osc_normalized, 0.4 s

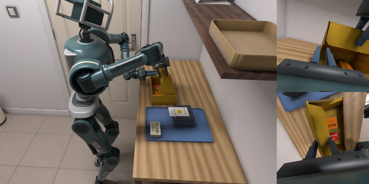R 478 92 1030, 27 -2 -96, -96 10 -27, 37. L 445 214 971, 99 -8 12, -8 -100 2, 18. Base. Camera 204 -982 1750, 8 78 -62, 100 -9 2

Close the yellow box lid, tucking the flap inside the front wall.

[-0.015, -0.001, -0.014, -0.006, -0.041, 0.001, 0.35, -0.127, 0.317, 0.041, 0.014, 0.001, -0.016, 0.67, 0.000, 0.000, 0.000]
